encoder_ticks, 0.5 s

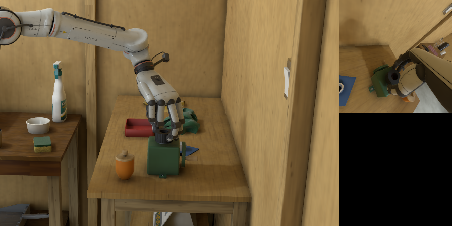R joints -13 24 81 -62 82 66, 714 25 130, 1 1 -100, 44 -90 0, 65, tips 21 23 177, 34 109 178, 9 109 178, -14 57 94, -31 55 85. Torso joints 369. Camera 399 -1622 726, 19 93 -30, 98 -19 3
1900,2325,2973,1343,2978,2803,65,21,23,177,34,109,178,9,109,178,-14,57,94,-31,55,85,369

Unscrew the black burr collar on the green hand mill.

1893,2532,2654,1166,3478,2851,55,21,28,177,34,104,178,9,104,178,-14,57,94,-30,55,85,369
